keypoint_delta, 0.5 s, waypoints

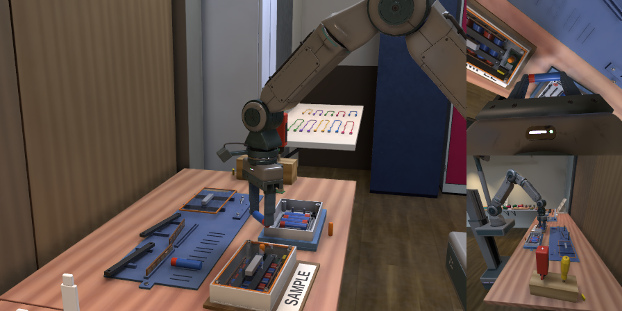R 62 391 1043, 0 100 0, -38 0 92, 64. Base. Camera 470, 0 24 97, 100 0 0

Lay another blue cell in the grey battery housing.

R562506554534500542467501457
